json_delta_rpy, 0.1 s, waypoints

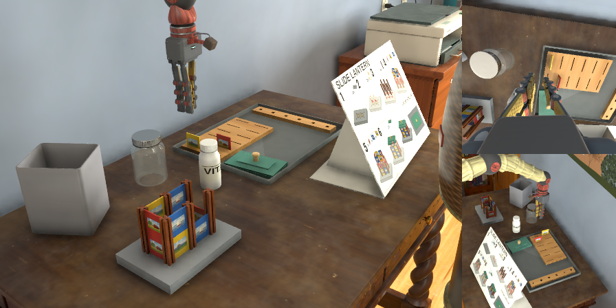R 815 -85 167, -1 1 -100, -22 -98 -1, 20. Base. Camera 350 1041 629, 27 -85 -45, -96 -28 -3

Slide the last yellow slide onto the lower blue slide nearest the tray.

{"arm": {"position": {"x": 12.9, "y": -44.8, "z": -52.0}, "rotation": {"roll": -0.1, "pitch": 0.1, "yaw": -8.0}}, "base": {"forward": 0.3, "left": -0.7, "turn_left": 0.0}}
